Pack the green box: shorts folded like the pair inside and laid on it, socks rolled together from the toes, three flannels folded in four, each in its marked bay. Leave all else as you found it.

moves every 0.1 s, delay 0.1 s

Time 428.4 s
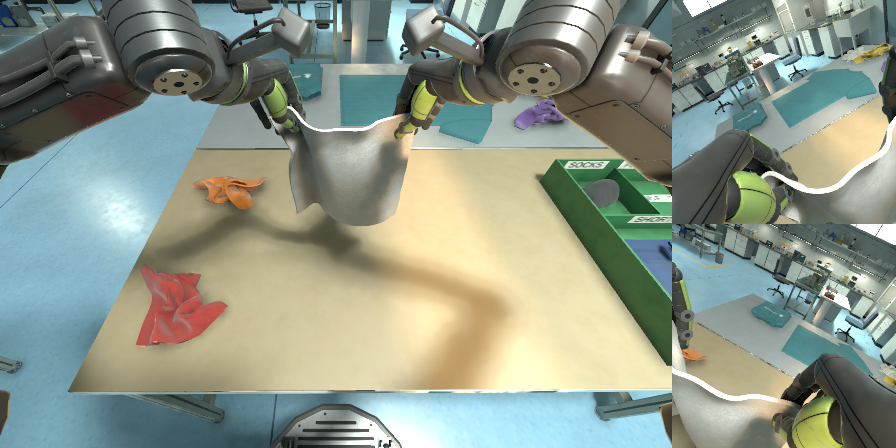C550 R525559347472594517492480598000t515543622i516559625m504557624r488553621l472555609e607552294 L485559347527595518491521403000t517451621i523441627m503447624r487450622l473448609e398543297 E500550

hold
R501513493498501499500 L499513493497499502500
R502528488496501498500 L498527487495498503500
R502535486495501497500 L498533485495498504500
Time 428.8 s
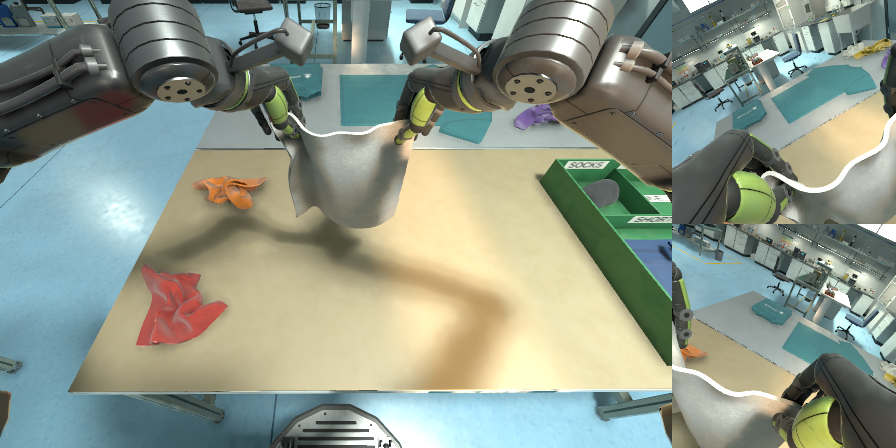C550 R525563345473595516492482598000t515543622i516559625m504557624r488553621l472555609e607552293 L485563345526595515491518402000t517451621i523441627m503447624r487450622l473448609e398543297 E500550

R502533485494501497500 L498533485495499505500
R502533485494501497500 L498533486495499505500
R502533486495501497500 L498533486494499505500
R502534486495501497500 L498532485494499505500
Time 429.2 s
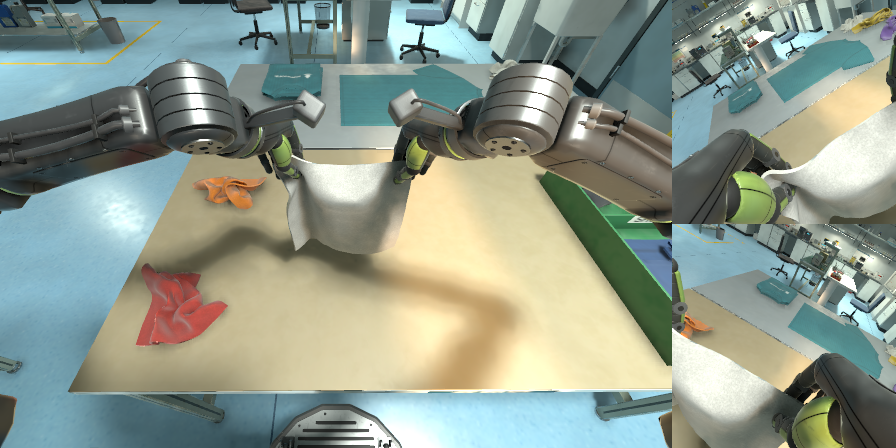C550 R527578339478597508493490599000t515543622i516558625m504557624r488553621l472555609e609558291 L483577340519598509492510401000t517451621i523441627m503447624r487450622l473448609e397548297 E500550

R502534485494501497500 L498532485495499505500e501509501
R502533485494502497500 L498532486495498505500
R502530486495502498500 L498530487495498504500
R501519492497501498500 L499519491
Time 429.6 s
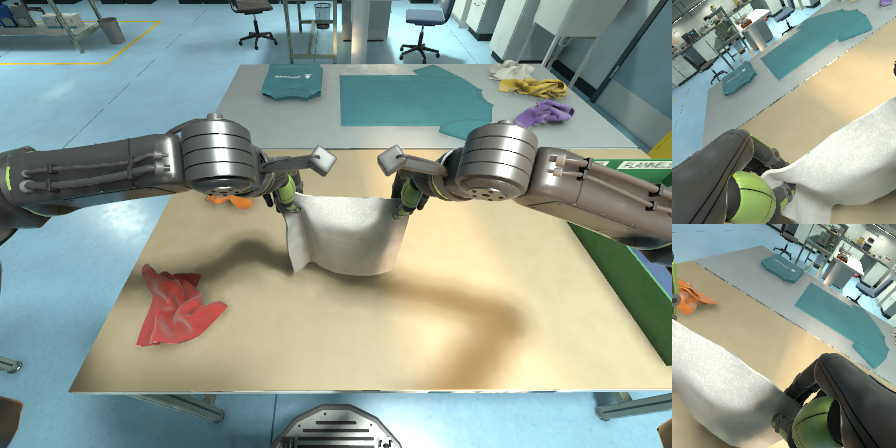C550 R528593334482598501495499600000t514543622i516558625m504557624r488553621l472555609e610564289 L482592334512599501494502400000t517451621i523441627m503447624r487450622l473448609e398553298 E500550

R500506496 L500506496499500501500
hold
hold
hold
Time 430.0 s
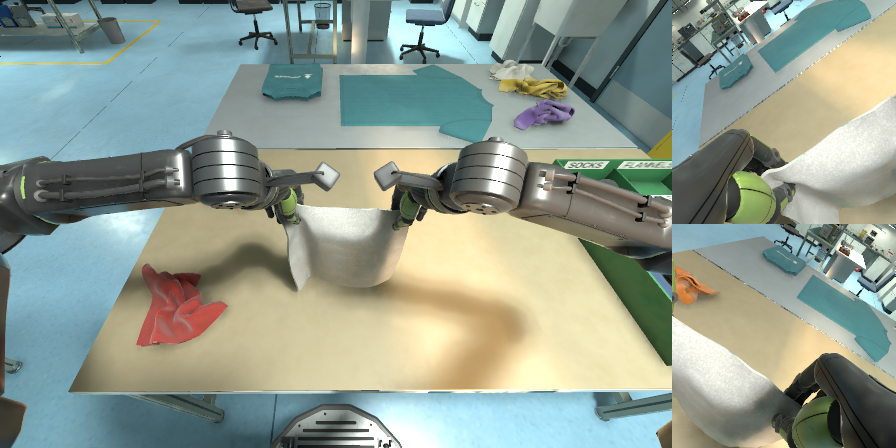C550 R528596332483599499496500600000t514543622i516558625m504557624r488553621l472555609e610566289 L482595332510599499494500400000t517450621i523441627m503447624r487450622l473448609e399555298 E500550

hold
hold
hold
hold
